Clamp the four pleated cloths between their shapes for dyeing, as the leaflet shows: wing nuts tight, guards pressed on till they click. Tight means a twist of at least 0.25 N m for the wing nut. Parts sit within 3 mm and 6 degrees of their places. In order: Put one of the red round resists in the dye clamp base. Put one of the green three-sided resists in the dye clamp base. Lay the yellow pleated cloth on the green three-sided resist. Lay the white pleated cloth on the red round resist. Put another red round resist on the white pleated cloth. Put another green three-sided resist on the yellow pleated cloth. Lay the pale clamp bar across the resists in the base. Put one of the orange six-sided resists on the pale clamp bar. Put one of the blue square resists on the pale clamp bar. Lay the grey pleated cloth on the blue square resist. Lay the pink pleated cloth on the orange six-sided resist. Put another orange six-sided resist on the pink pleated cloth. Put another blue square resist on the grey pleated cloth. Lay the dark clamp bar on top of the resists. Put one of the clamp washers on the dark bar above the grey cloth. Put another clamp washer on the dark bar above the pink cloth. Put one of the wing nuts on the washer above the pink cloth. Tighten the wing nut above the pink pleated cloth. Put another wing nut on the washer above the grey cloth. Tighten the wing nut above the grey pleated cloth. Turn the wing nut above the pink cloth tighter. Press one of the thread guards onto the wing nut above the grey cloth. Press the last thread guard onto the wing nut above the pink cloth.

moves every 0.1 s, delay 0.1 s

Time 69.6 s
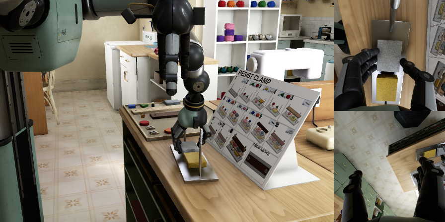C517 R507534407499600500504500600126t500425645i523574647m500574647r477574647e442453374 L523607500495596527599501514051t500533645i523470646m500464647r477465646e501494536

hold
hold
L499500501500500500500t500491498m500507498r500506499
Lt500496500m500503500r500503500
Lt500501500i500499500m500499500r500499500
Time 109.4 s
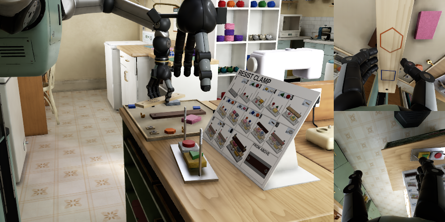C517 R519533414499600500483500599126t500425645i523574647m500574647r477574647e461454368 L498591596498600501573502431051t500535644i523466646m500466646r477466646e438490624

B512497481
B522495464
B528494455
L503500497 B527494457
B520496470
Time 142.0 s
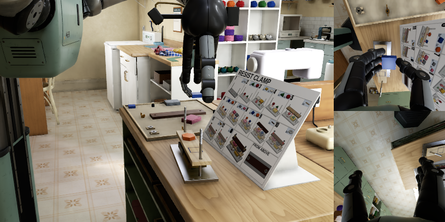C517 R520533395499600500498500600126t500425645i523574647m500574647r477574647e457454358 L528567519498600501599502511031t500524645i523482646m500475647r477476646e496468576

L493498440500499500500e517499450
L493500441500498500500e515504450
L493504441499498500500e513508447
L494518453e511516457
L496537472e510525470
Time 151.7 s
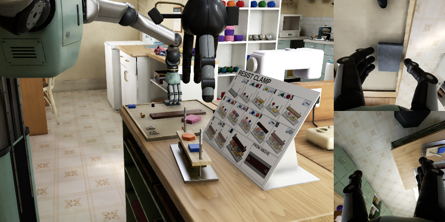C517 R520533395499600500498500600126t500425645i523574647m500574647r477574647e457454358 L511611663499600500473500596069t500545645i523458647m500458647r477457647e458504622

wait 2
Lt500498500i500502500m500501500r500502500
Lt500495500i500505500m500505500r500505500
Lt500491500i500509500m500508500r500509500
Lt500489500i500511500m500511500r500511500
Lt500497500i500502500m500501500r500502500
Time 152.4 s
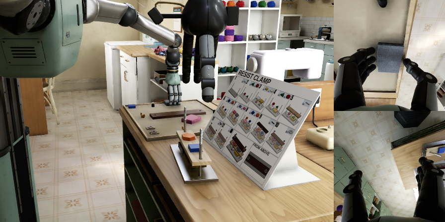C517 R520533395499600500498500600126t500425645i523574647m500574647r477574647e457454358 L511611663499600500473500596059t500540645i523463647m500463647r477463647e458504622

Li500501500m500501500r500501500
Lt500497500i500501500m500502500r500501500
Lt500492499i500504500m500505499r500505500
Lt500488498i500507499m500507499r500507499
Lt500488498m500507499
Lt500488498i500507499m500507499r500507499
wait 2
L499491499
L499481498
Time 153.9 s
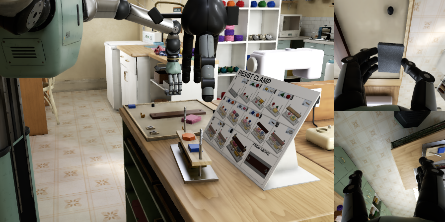C517 R520533395499600500498500600126t500425645i523574647m500574647r477574647e457454358 L513591650500600500485500599052t500536645i523467647m500467647r477467647e447495627

L511482440500516500500
L511485438500516500500e504491498
L510485438500516501500
L511486438500516501500
L510487438499517500500
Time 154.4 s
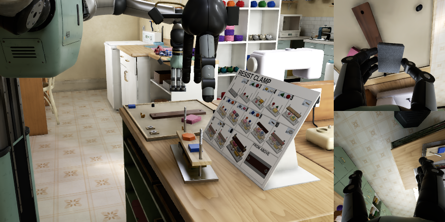C517 R520533395499600500498500600126t500425645i523574647m500574647r477574647e457454358 L519582618500600502515498599052t500536645i523467647m500467647r477467647e450491626

L511486439499516500500e523488490
L511486438499516500500e528481486
L511486439499516500500e531482483
L510487438500517500500e534482479
L509487438500517500500e535480475
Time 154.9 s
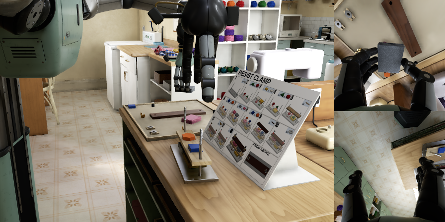C517 R520533395499600500498500600126t500425645i523574647m500574647r477574647e457453358 L525576588500600501541499591052t500536645i523467647m500467647r477467647e464483618

L508487438499516500500e535482472
L507489439499516501500e534487471
L507490438499517500500e535487466
L505491439500516500500
L504490437500517500500e532482458
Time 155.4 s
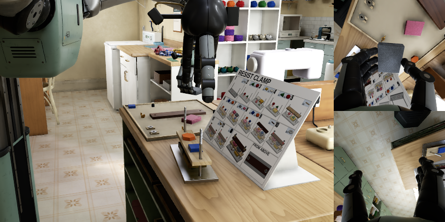C517 R520533395499600500498500600126t500425645i523574647m500574647r477574647e457454358 L529571554500600501567499574052t500536645i523467647m500467647r477467647e482474601

L501492437499517500500e529482455
L500493437499517500500e527487453
L498496437500517500500
L497497437500517500500
L495498438499516500500
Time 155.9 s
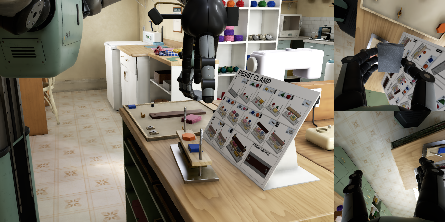C517 R520533395499600500498500600126t500425645i523574647m500574647r477574647e457454358 L530568520500600502587499549052t500536645i523467647m500467647r477467647e496468575

L493499439499516500500
L492499439499516500500e513498447
L492502440499516500500
L494516452500513499500
L495533464500510500500
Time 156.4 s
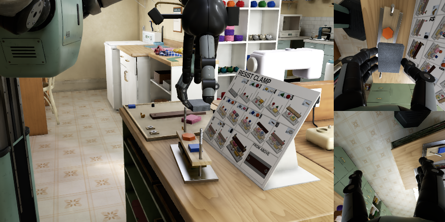C517 R520533394499600500498500600126t500425645i523574647m500574647r477574647e457453358 L527569486500600501598500521052t500536645i523467647m500467647r477467647e503469548

L498540482499505500500
L499538497
L499528503
L499516502
L498506501
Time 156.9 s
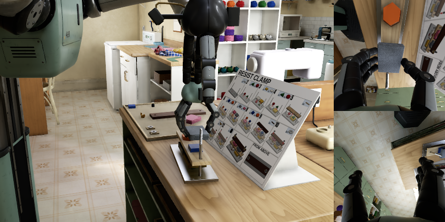C517 R520533395499600500498500600126t500425645i523574647m500574647r477574647e457453358 L526587479500600501599500514052t500536645i523467647m500467647r477467647e506480542

hold
L499499501
hold
hold
hold
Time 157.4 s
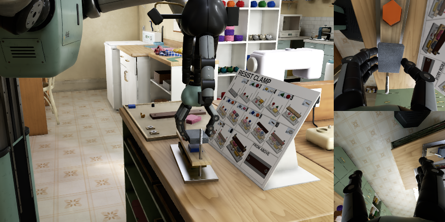C517 R520533395499600500498500600126t500425645i523574647m500574647r477574647e457453358 L526588479500600501599500514052t500536645i523467647m500467647r477467647e506481542

L498500502
L498500503
hold
hold
L498503501
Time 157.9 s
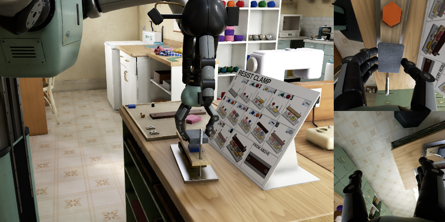C517 R520533395499600500498500600126t500425645i523574647m500574647r477574647e457453358 L526588480500600501599500514052t500536645i523467647m500467647r477467647e506481542

L498508500
L498510500
L498509501
L498508501
L498505501
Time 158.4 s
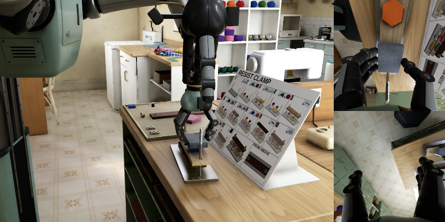C517 R520533395499600500498500600126t500425645i523574647m500574647r477574647e457453358 L525593480500600501599500514052t500536645i523467647m500467647r477467647e507484541

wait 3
Lt500494499i500503499m500503499r500503499
Lt500501500i500501500m500501500r500501500
Li500499500m500499500r500499500
Li500499500m500499500r500499500
Lt500501500i500498500m500498500r500498500
hold
Lt500505500i500495500m500495500r500495500
Lt500506500i500494500m500493500r500493500
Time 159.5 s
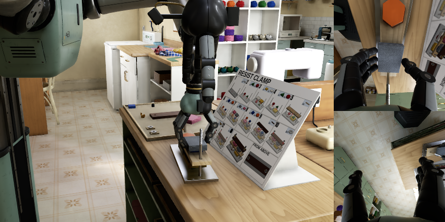C517 R520533395499600500498500600126t500425645i523574647m500574647r477574647e457453358 L525594480500600501599500514056t500538645i523465647m500465647r477465647e507485541

Lt500505500m500494500r500494500
hold
Lt500501500
Li500499500
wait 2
L499492501t500502500i500498500m500499500r500498500
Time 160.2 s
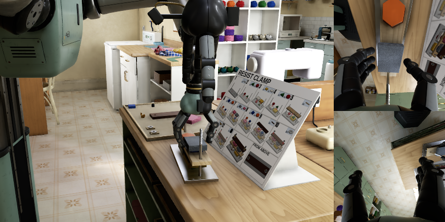C517 R520533395499600500498500600126t500425645i523574647m500574647r477574647e457453358 L525594480500600501599500514067t500543645i523459647m500458647r477459647e507485541

L499482501
L499467501r500499500
L498455502t500501500m500499500
L499447510500502500500
L499451522500504500500
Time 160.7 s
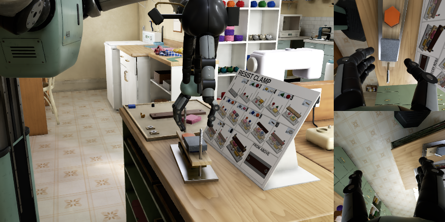C517 R520534394499600500498500600126t500425645i523574647m500574647r477574647e457453358 L525575481500600501599500513069t500545645i523457647m500458647r477457647e504473546

L501468540500508500500
L502488557500511500500
L502500563500513501500
L502504564500513501500e485497546
L501507562501513500500e483498543
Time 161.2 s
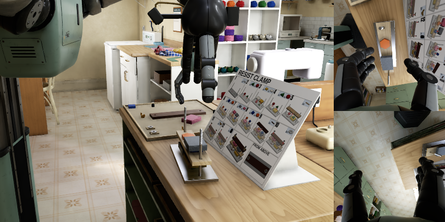C517 R520533395499600500498500600126t500425645i523574647m500574647r477574647e457453358 L527568509500600500600500493070t500545645i523457647m500457647r477457647e497467571

L501510561501513500500e482502542
L501513560500512500500e481506540
L502515562500512500500e480507538
L502516561500513500500e480510535
L502517560500513500500e480519536
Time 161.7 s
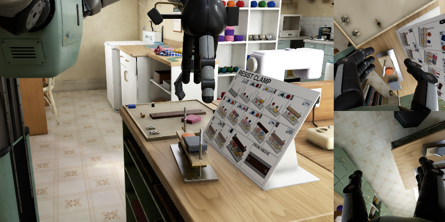C517 R520533395499600500498500600126t500425645i523574647m500574647r477574647e457454358 L528575542500600500595500470070t500545645i523457647m500457647r477457647e486469594

L502518561501512500500e479523535
L502519559501512500500e479524531
L501520559501513500500e479522527
L501520559500513499500e479524524
L502522557500512499500e482522519
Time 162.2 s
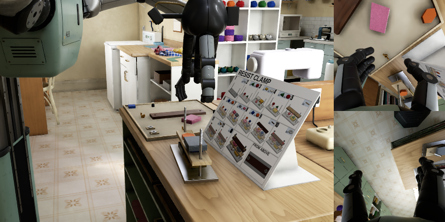C517 R520533395499600500498500600126t500425645i523574647m500574647r477574647e457453358 L530586574500600500586500448070t500545645i523457647m500457647r477457647e474482611

L501526552500511500500e486523514
L501529539501508500500e494520507
L500530525501505500500
L500523511
L499515502
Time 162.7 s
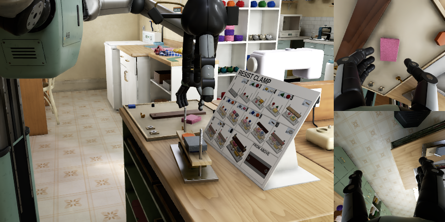C517 R520533395499600500498500600126t500425645i523574647m500574647r477574647e457454358 L531601593499600500578501438070t500545645i523457647m500457647r477457647e471492615

L499506499
L499501499500500499500
hold
hold
hold
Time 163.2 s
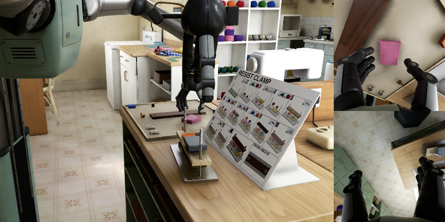C517 R520533395499600500498500600126t500425645i523574647m500574647r477574647e457454358 L531603593500600500578500438070t500545645i523457647m500457647r477457647e471492615

L499499499
L499499498
L499499498
hold
hold
L499505501
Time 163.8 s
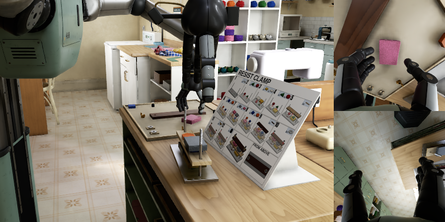C517 R520533395499600500498500600126t500425645i523574647m500574647r477574647e457454358 L531603592500600500578500438070t500545645i523457647m500457647r477457647e471492615

L499512502500501500500
L499517501
L499518500
L499513500e503513498
L499507500e503511500
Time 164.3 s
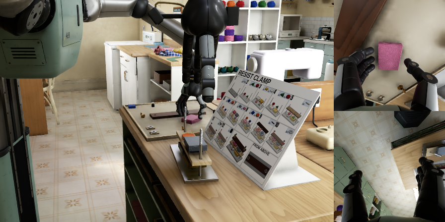C517 R520533395499600500498500600126t500425645i523574647m500574647r477574647e457454358 L531611592499600500578501437070t500545645i523457647m500457647r477457647e473497613

L498503501e503506500
Le502501499
hold
L499499499
Lt500499500i500502500m500502500r500502500
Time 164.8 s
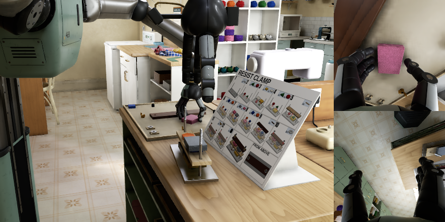C517 R520533395499600500498500600126t500425645i523574647m500574647r477574647e457454358 L531612593500600500578500437070t500545645i523457647m500457647r477457647e472498614

Lt500495500i500505500m500505500r500505500
Lt500492500i500509500m500508500r500508500
Lt500489500i500511500m500511500r500511500
Lt500497500i500501500m500501500r500501500
Lt500493499i500503500m500504500r500504500
Lt500490498i500504499m500504499r500504499
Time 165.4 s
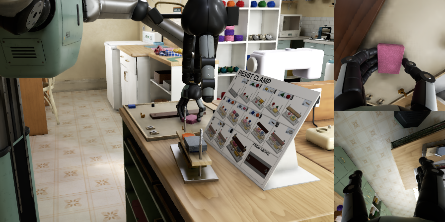C517 R520533395499600500498500600126t500425645i523574647m500574647r477574647e457454358 L531612593500600500578500437055t500538645i523465647m500465647r477465647e472498614

Lt500489498i500506499m500506499r500506499
Lt500489498i500507499m500507499r500507499
Lt500489498i500507499m500507499
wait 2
L499492500
L499483499
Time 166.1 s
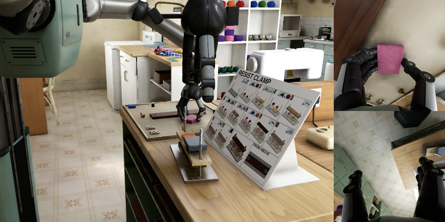C517 R520533395499600500498500600126t500425645i523574647m500574647r477574647e457454358 L531611593500600500578500437052t500536645i523466646m500466647r477466647e472498614

L499469496500499500500
L498458490500497500500
L497453477500494500500
L495456465500491501500
L495463455500489501500
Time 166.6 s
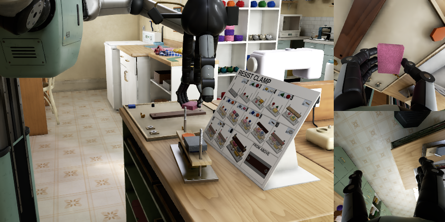C517 R520533395499600500498500600126t500425645i523574647m500574647r477574647e457454358 L530588581500600500584500446052t500536645i523466646m500466647r477467647e470490615

L495470448500487501500e519483484
L495474445500486501500e523478479
L494475444500485500500e524473474
L493477444500485500500e525478471
L493478444500485500500e525479468
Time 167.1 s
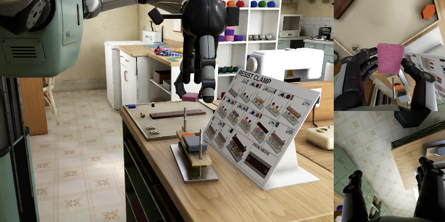C517 R520534395499600500498500600126t500425645i523574647m500574647r477574647e457454358 L527576555500600501594500467052t500536645i523466646m500466647r477467647e480478605

L493480443500485501500e525477464
L494482443500485501500e525483462
L494486442499484500500e523487461
L494490441499484500500e522485456
L493495441500484500500e522490453
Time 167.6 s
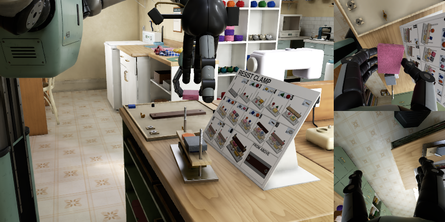C517 R520533395499600500498500600126t500425645i523574647m500574647r477574647e457454358 L524568523499600501600501496052t500536645i523466646m500466647r477467647e493468583

L493502444500485500500e522502454
L494521457499488500500e520517463
L497537473499492500500e517525474
L499541490
L499536499
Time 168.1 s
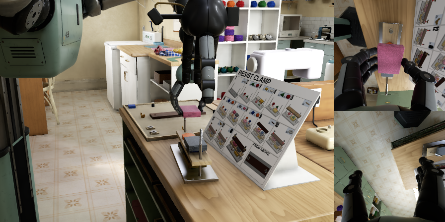C517 R520534394499600500498500600126t500425645i523574647m500574647r477574647e457453358 L522581503499600501599501514052t500536645i523466646m500466647r477467647e502476566

L498526502
L498515501
L499506500
L499501501
hold
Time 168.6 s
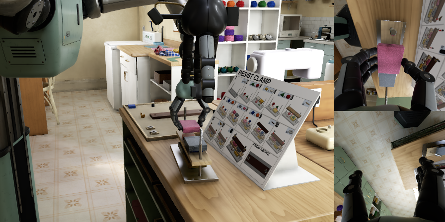C517 R520533394499600500498500600126t500425645i523574647m500574647r477574647e457454358 L522589503499600501599501514052t500536645i523466646m500466647r477467647e504481565

hold
hold
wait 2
L499499502
hold
hold
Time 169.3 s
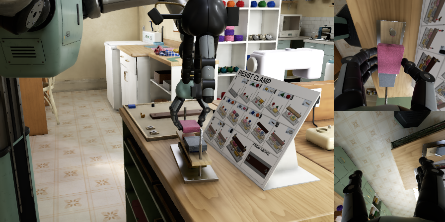C517 R520533395499600500498500600126t500425645i523574647m500574647r477574647e457453358 L522589503499600501599501514052t500536645i523466646m500466647r477467647e504481565

hold
L498504501
L497509501
L497511501
L498510501
L498508501500499499500
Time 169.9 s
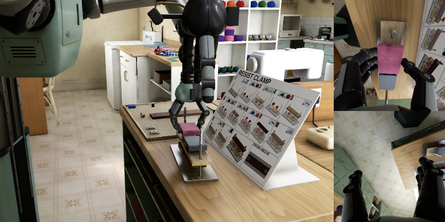C517 R520533395499600500498500600126t500425645i523574647m500574647r477574647e457453358 L522593503499600501599501514052t500536645i523466646m500466647r477467647e504484565

L499504501
L499501501
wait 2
Lt500494500i500503500m500503500r500503500
Lt500501500i500501500m500501500r500501500
Li500499500m500499500r500499500
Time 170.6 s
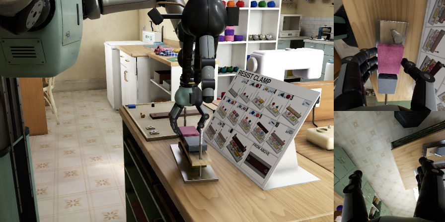C517 R520533395499600500498500600126t500425645i523574647m500574647r477574647e457453358 L522595503500600501599500515052t500536645i523466646m500466647r477466647e504485565

Lm500499500
Lt500500499i500498500m500498500r500498500
Lt500501500
Lt500505500i500495500m500495500r500495500
Lt500506500i500494500m500494500r500494500
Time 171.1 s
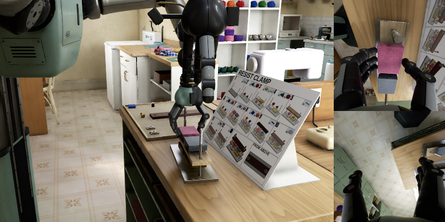C517 R520533395499600500498500600126t500425645i523574647m500574647r477574647e457453358 L522595503500600501599500515057t500539645i523464647m500464647r477464647e504485565

Lt500505500
hold
hold
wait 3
L499493501t500496500i500504500m500503500r500503500
L499484501t500495500i500505500m500505500r500505500
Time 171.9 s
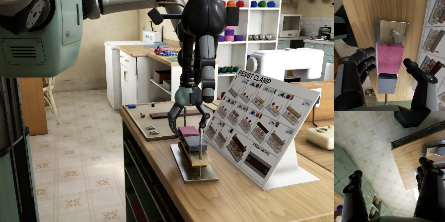C517 R520534395499600500498500600126t500425645i523574647m500574647r477574647e457453358 L522594503500600501599500515066t500543645i523459647m500459647r477459647e504485565

L499469501t500495500i500505500
L498457502t500499500i500501500m500501500r500501500e493472505
L499448507500502500500t500495500i500502500m500502500r500502500e489466510
L500448517500504501500t500499500e485468517
L503463535500508501500t500498500e482478529
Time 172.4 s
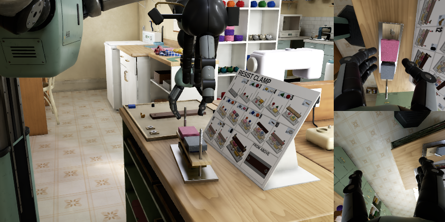C517 R520534394499600500498500600126t500425645i523574647m500574647r477574647e457454358 L522574505500600501599500513057t500538645i523463647m500463647r477463647e499470571

L505482551500512501500t500494499i500504499m500504499r500504499e480489538
L506497559500514501500t500499500i500501500m500501500r500501500e479498541
L507503560500514500500e478502539
L507506561500514500500e478504536
L507506559500514500500e478504532
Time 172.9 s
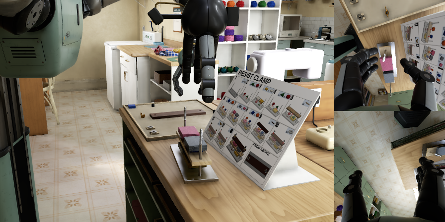C517 R520533395499600500498500600126t500425645i523574647m500574647r477574647e457454358 L526568533499600500599501490053t500536645i523465646m500465647r477465647e487468593

L510507558500515500500
L514509558501516500500
L519513555501517500500
L525517551501518500500
L532521543501519500500e510518497
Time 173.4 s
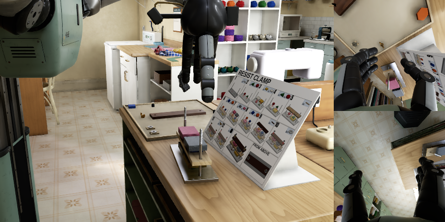C517 R520533395499600500498500600126t500425645i523574647m500574647r477574647e457454358 L534573564498600500592502461054t500536645i523465647m500465647r477465647e479472603

L539524535500520500500e519524489
L544527526500519500500e528528478
L547529518501518500500e533533469
L546533511501517499500
L541535504500514499500
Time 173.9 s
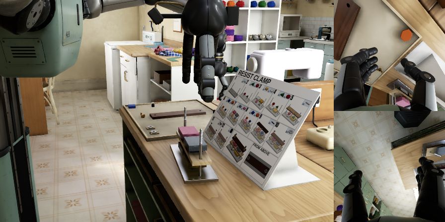C517 R520533395499600500498500600126t500425645i523574647m500574647r477574647e457453358 L557588580497600501573503432054t500536645i523465647m500465647r477465647e493488591

L532532497500510499500e526537454
L522528492501506499500e521539459
L512521491e512530469
L505513492e507519479
L501505495
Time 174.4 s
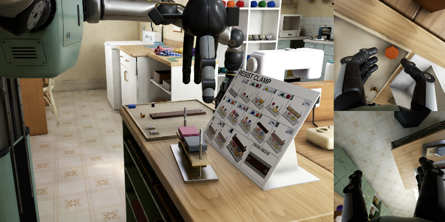C517 R520533395499600500498500600126t500425645i523574647m500574647r477574647e457454358 L571603578497600502564503423054t500536645i523465647m500465647r477465647e502503573

hold
hold
hold
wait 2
L497499500
hold
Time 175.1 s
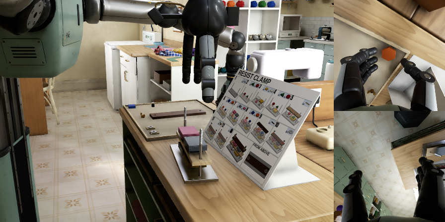C517 R520533395499600500498500600126t500425645i523574647m500574647r477574647e457454358 L571604577498600502564503423054t500536645i523465647m500465647r477465647e502503573

hold
hold
L497506500
L497512501500499499500
L497516501
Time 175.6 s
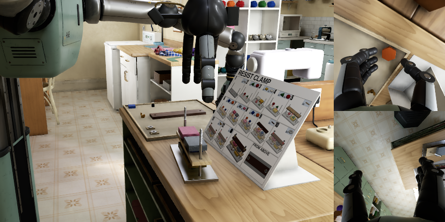C517 R520533395499600500498500600126t500425645i523574647m500574647r477574647e457454358 L570606577498600502564503423054t500536645i523465647m500465647r477465647e502505573

L498516501
L498512500
L498507500
hold
hold
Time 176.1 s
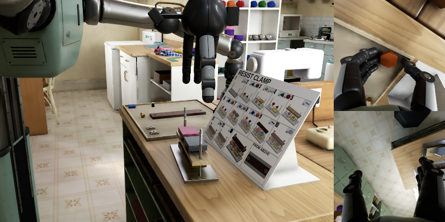C517 R520533395499600500498500600126t500425645i523574647m500574647r477574647e457454358 L570613577498600502565502424054t500536645i523465647m500465647r477465647e502509571

L498499500
hold
Lt500498500i500502500m500502500r500502500
Lt500495500i500505500m500506500r500505500
Lt500491500i500508500m500509500r500509500
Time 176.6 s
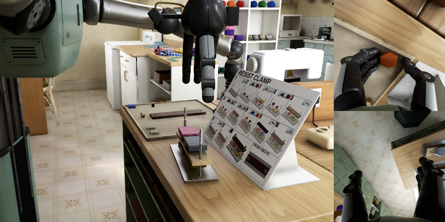C517 R520533395499600500498500600126t500425645i523574647m500574647r477574647e457454358 L571613577498600502565502424051t500535645i523466647m500466647r477466647e502509571

Lt500489500i500511500m500511500r500511500
Lt500497500i500501500m500502500r500502500
Lt500494498i500503499m500503499r500503499
Lt500491497i500503499m500505498r500503499
Li500505499m500506498r500505499
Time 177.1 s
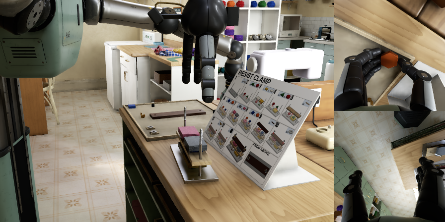C517 R520533395499600500498500600126t500425645i523574647m500574647r477574647e457454358 L571613577498600502565502424037t500527644i523474646m500473647r477474646e502509571

Lm500507498
Lt500493499i500503500m500509499
Lm500510498r500502500
Li500502500
Lt500493499i500502500m500511498r500502500
L498498501
